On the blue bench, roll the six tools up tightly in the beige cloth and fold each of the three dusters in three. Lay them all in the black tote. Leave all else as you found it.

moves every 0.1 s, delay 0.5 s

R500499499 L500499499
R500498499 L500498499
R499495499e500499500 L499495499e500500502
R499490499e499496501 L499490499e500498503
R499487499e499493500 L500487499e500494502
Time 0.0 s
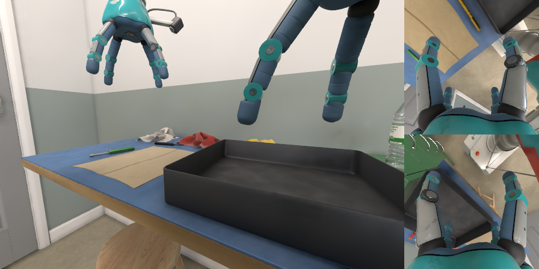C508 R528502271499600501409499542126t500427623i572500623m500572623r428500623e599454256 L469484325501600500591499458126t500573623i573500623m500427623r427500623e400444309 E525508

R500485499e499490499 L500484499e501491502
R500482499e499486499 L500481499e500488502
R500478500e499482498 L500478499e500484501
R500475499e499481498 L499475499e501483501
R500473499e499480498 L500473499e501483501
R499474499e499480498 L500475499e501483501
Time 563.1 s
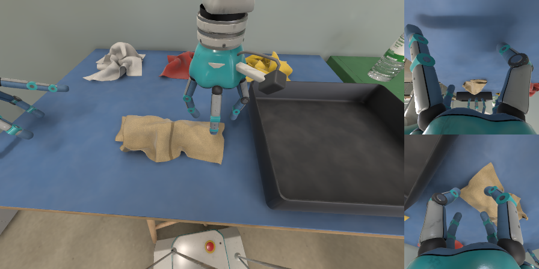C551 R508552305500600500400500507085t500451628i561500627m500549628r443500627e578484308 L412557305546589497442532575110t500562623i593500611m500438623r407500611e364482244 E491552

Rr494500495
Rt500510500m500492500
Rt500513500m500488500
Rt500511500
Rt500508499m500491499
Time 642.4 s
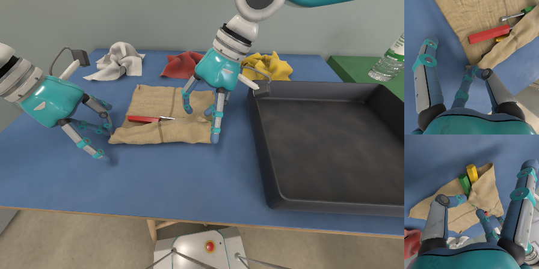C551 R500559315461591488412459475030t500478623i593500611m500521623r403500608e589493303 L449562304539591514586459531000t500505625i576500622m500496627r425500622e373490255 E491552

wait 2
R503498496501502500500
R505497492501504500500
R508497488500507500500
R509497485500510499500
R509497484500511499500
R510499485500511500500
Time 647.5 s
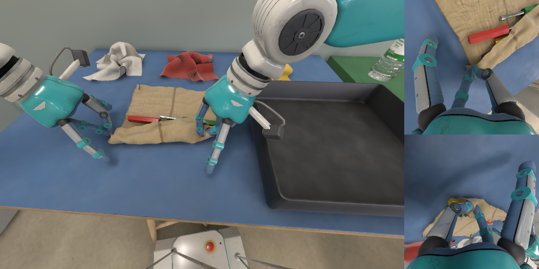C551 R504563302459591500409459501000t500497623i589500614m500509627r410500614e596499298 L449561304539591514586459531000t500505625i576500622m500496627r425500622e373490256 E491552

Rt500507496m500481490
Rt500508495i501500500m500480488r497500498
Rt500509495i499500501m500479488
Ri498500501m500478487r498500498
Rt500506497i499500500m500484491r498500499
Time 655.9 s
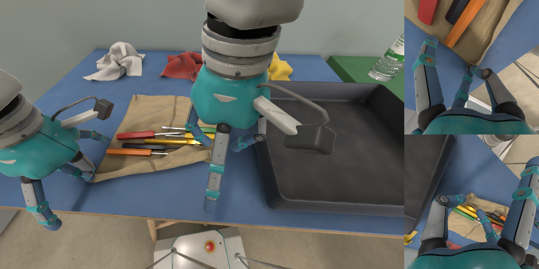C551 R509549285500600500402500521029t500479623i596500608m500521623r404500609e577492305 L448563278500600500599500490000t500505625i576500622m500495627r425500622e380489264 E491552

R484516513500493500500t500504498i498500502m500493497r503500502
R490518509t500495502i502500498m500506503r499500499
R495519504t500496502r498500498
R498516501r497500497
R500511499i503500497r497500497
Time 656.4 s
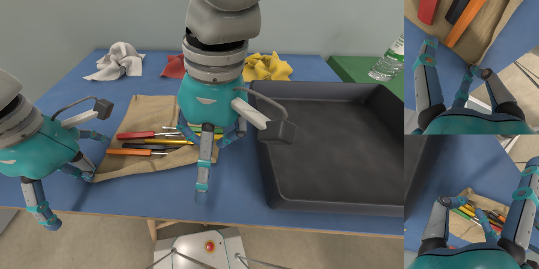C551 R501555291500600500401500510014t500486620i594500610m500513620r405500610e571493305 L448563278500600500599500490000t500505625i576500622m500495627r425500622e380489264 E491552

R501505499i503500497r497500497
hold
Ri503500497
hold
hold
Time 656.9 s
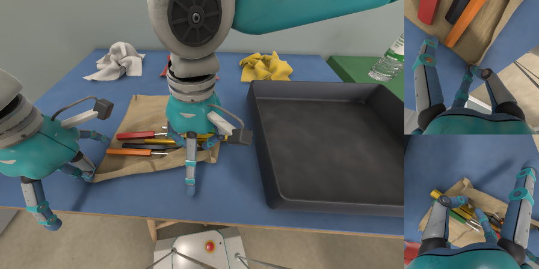C551 R499564294500600500400500507024t500481623i593500611m500518623r407500612e568497303 L448563278500600500599500489000t500505625i576500622m500495627r425500622e380489264 E491552

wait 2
Rt500504500i503500497m500497500
Rt500505500m500496500
Rt500505500
Rt500505500m500496500
Rt500505500m500496500
Rt500505500m500496500
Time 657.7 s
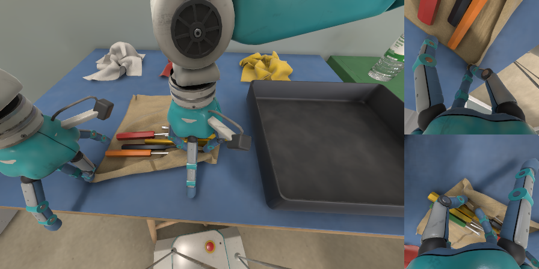C551 R499565294500600500400500507023t500482623i593500611m500518623r407500612e568497303 L448563278500600500599500490000t500505625i576500622m500495627r425500622e380489264 E491552

Rt500505500m500495500
Rt500505500m500495500
Rt500505500m500495500
Rt500505500m500495500
Rt500505500m500495500
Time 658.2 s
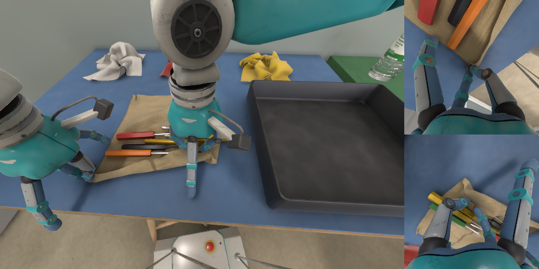C551 R499565294500600500400500507011t500489623i593500611m500513623r407500611e568497303 L448563278500600500599500490000t500505625i576500622m500495627r425500622e380489264 E491552

Rt500506500m500493502
Rt500505499m500492501
Rt500504498m500490498
Rt500511494i502500498m500484492r498500498
Rt500516490i499500500m500476486r501500500
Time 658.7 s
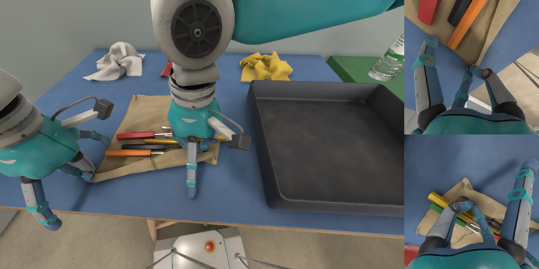C551 R499565294500600500400500507000t500496624i593500611m500507624r407500611e568497303 L448563278500600500599500490000t500505625i576500622m500495627r425500622e380489264 E491552

Rt500519488i497500503m500473483r503500503
Ri496500503r504500503
Ri496500503r504500503
hold
Ri496500502r504500503
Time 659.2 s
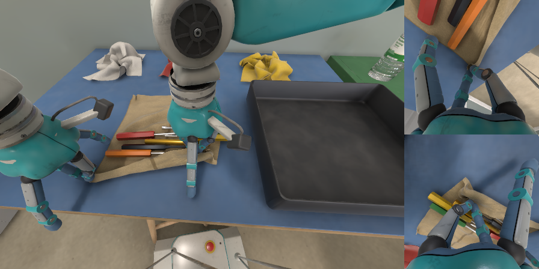C551 R499565294500600500400500507000t500497625i592500613m500505627r408500612e568497303 L448563278500600500599500490000t500505625i576500622m500495627r425500622e380489264 E491552

Ri498500501r502500502
Ri498500501
Ri496500502
Ri495500503
Rr499500499
Ri496500502
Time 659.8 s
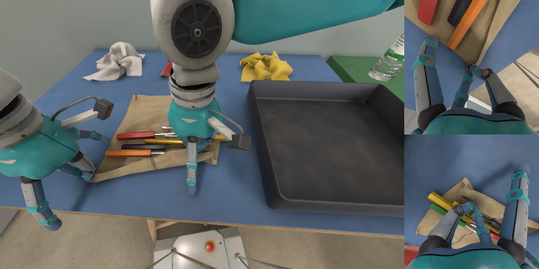C551 R499565294500600500400500507000t500499624i585500618m500505627r414500617e568497303 L448563278500600500599500490000t500505625i576500622m500495627r425500622e380489264 E491552

hold
hold
Ri498500501
hold
hold
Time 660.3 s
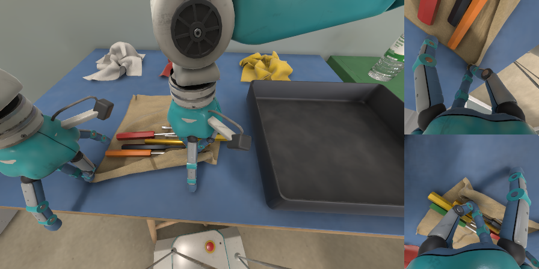C551 R499565294500600500400500507000t500499624i580500620m500505627r418500619e568497303 L448563278500600500599500490000t500505625i576500622m500495627r425500622e380489264 E491552

R500496499i499500500
R501494497
R503491496i499500500
R504488495
R504488493
R504489491t500501499i501500500m500496498
R504490491t500498499i510500495m500498496r491500494
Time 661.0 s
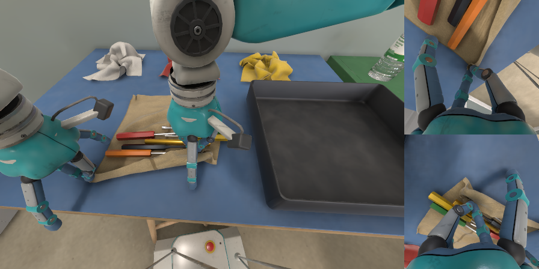C551 R499564293500600500400500507000t500499624i576500622m500506627r419500620e569497303 L448563278500600500599500490000t500505625i576500622m500495627r425500622e380489264 E491552

R504492492t500498498i514500492m500498496r488500492e502495502
R503494494t500499498i515500491m500498496r488500491
R502495495t500502498i511500492m500496496r491500493
Rt500504498i504500497m500492496r495500496
Rt500504498i499500500m500492496r498500498
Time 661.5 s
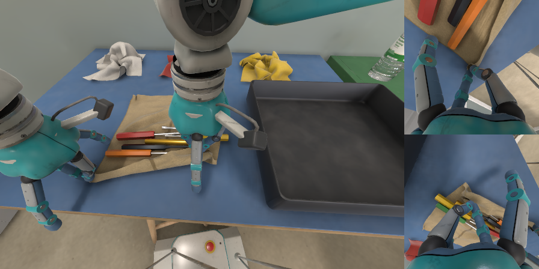C551 R501558289500600500400500507000t500496625i578500621m500506627r418500620e570495304 L448563278500600500599500490000t500505625i576500622m500495627r425500622e380489264 E491552

Ri496500503r501500501
Ri496500503m500493496
R499499500r503500502
R497501502t500503498r501500501
R494503505i498500501r501500501
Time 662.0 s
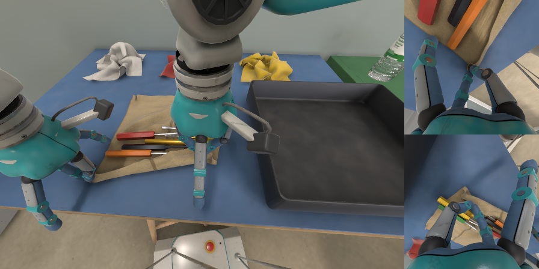C551 R502557288500600500400500507000t500496623i591500613m500506624r407500612e571494305 L448563278500600500599500490000t500505625i576500622m500495627r425500622e380489264 E491552

R491506509m500494496r502500501
R489509511r501500500
R492512509t500502498
R496514505r502500502
R498512502m500494497r503500502
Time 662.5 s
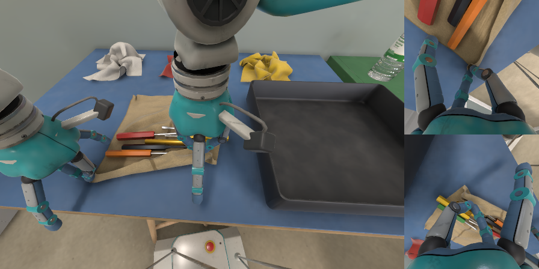C551 R501558289500600500400500507000t500496622i587500615m500506624r409500613e570494304 L448563278500600500599500490000t500505625i576500622m500495627r425500622e380489264 E491552

R499508500
R500503499r501500500
R500500500t500509498i501500500m500488498
Rt500514494i499500501m500480492r501500501
Rt500517491i495500503m500475487r504500503
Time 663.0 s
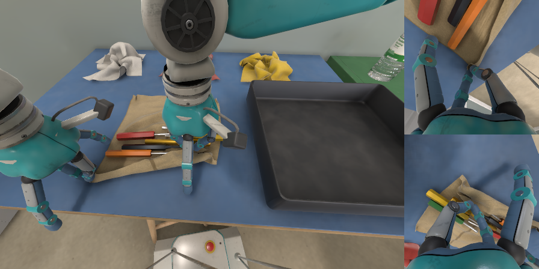C551 R497565293501600500400501507000t500496622i586500616m500506624r412500615e566497303 L448563278500600500599500489000t500505625i576500622m500495627r425500622e380489264 E491552

R501501499t500518490m500475485r506500503
R501501498i494500503r506500503
R501501496i494500503m500475484r506500503
R502501493t500518489i494500503r504500502
R502501490t500518489m500474483r504500502
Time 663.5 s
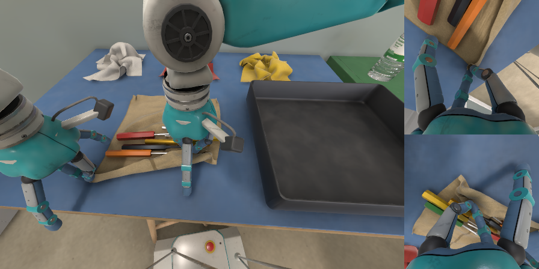C551 R497565293500600500400500507000t500497624i584500618m500504626r415500617e566497303 L448563278500600500599500490000t500505625i576500622m500495627r425500622e380489265 E491552

R503502489r503500502
R503502489
R503502489r502500501
R503502489
R503502490
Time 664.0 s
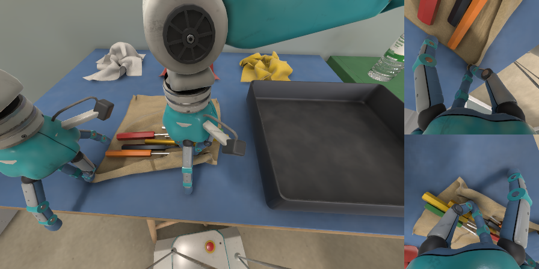C551 R497565291500600500400500507000t500498624i577500621m500505627r422500620e567498303 L448563278500600500599500490000t500505625i576500622m500495627r425500622e380489264 E491552

R503502490m500473483
R503502492
R503502493
hold
hold
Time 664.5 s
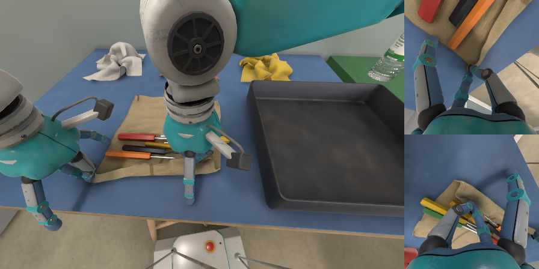C551 R498565287500600501400500507000t500498624i576500621m500505627r425500622e567499302 L448563278500600500599500489000t500505625i576500622m500495627r425500622e380489264 E491552

hold
R502497498t500514491i501500499m500476485r498500499
R504490497t500501496i509500495m500490492r490500495
R507482496500503500500t500486500i516500491m500507495r485500491
R510478494500506500500t500483500i513500492m500513496r486500491
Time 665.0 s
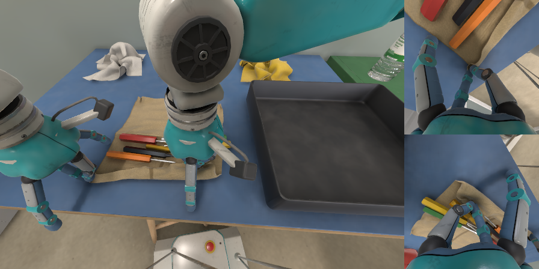C551 R498565285500600500400500507000t500499624i576500621m500506627r425500622e567499302 L448563278500600500599500489000t500505625i576500622m500495627r425500622e380489264 E491552

R511479494500507500500i511500492r489500492
R511482493500507500500t500493500i508500494r492500494
R510486494500506500500
R507490495500505500500r497500497
R504494497
Rr499500499
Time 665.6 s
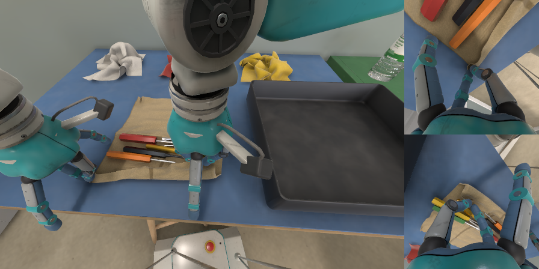C551 R502558283500600500401500513013t500485624i589500614m500511622r411500614e571497303 L448563278500600500599500489000t500505625i576500622m500495627r425500622e380489264 E491552

hold
hold
R501501500501498502500t500498500m500502500
R502503500501497505500
R503505500501495509500
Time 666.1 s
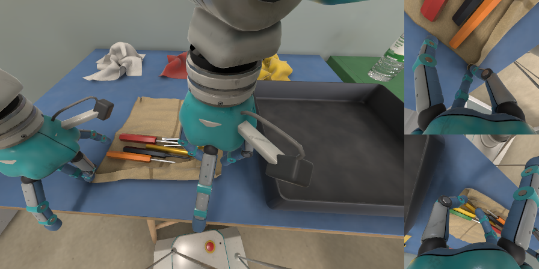C551 R506553281500600500402500521024t500481623i596500609m500518623r405500609e574496304 L448563278500600500599500489000t500505625i576500622m500495627r425500622e380489264 E491552

R505507501502493511500
R505507501502493512500
R504507501501493512500
R503509501501494512500
R502511501501495510500
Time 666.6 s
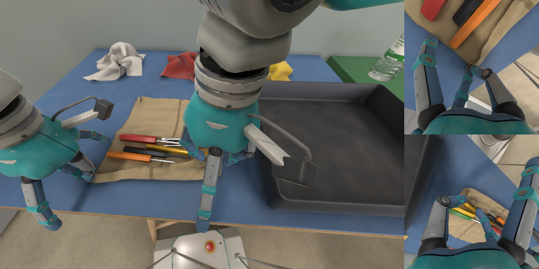C551 R506555281490599501402490515027t500480623i596500609m500520623r404500608e578497303 L448563278500600500599500489000t500505625i576500622m500495627r425500622e380489264 E491552

R502510500500496508500
R501507499500497506500
hold
R500500499
hold
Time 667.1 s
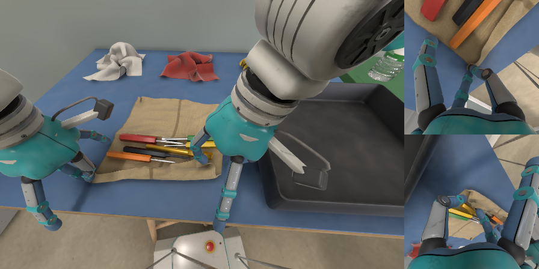C551 R508559282471596501404471504028t500479623i596500609m500520623r404500608e592500299 L448563278500600500599500489000t500505625i576500622m500495627r425500622e380489264 E491552

hold
R500500501
R499502502
R498503503
R498504503
R496503502
